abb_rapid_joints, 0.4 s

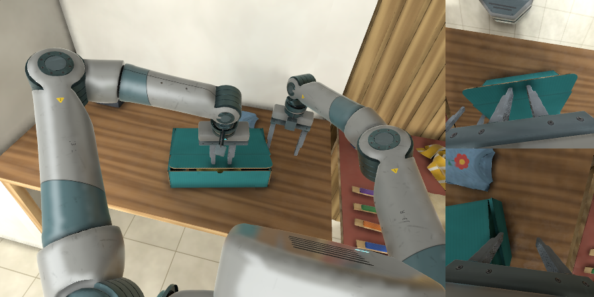R joints 96 -3 -114 38 -65 79 39, 781 1 99, 0 5 -100, -3 -100 -5, 90. L joints 117 37 -113 117 91 -75 93, 586 183 187, 25 7 -97, -27 96 0, 38. Torso joints 650. Base. Camera -14 57 840, 70 14 -70, 23 -97 3
T_ROB_R: MoveAbsJ [96.4,-2.6,-113.7,38.1,-64.9,79.1,38.7], vmax, fine, tool0;
T_ROB_R: g_MoveTo 89.7;
T_ROB_L: MoveAbsJ [116.9,36.5,-113.5,116.9,91.2,-75.2,93.2], vmax, fine, tool0;
T_ROB_L: g_MoveTo 37.5;
Set_torso [650.0];
Set_base [0.0,0.0,0.0];

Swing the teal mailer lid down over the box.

T_ROB_R: MoveAbsJ [97.7,-4.7,-115.2,36.3,-65.9,82.4,39.7], vmax, fine, tool0;
T_ROB_R: g_MoveTo 88.3;
T_ROB_L: MoveAbsJ [116.9,36.5,-113.5,116.9,91.3,-75.3,93.2], vmax, fine, tool0;
Set_torso [649.1];
